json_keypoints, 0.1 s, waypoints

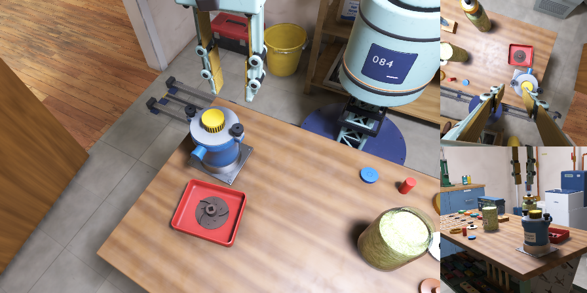R 631 -232 1106, 1 -1 -100, 16 -99 1, 54. Camera 955 -18 1481, -43 -36 -83, -51 85 -11
{"arm": {"points": [630.5, -231.8, 1226.3, 625.4, -195.9, 1106.0, 637.1, -269.0, 1106.5]}}

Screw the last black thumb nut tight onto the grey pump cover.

{"arm": {"points": [630.4, -232.1, 1233.2, 623.0, -192.5, 1113.2, 636.6, -271.7, 1113.1]}}
